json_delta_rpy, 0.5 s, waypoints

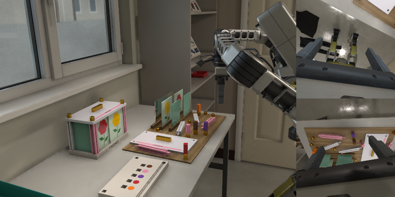R 350 -307 309, 0 0 -100, 0 100 0, 110. L 339 45 313, 0 0 -100, 0 -100 0, 110. Base. Camera 319 1163 626, 26 -93 -28, -97 -26 -4

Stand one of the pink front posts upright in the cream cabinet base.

{"right": {"position": {"x": -5.2, "y": -8.2, "z": 3.3}, "rotation": {"roll": 0.5, "pitch": 0.5, "yaw": -3.3}, "grip": 0.37}}
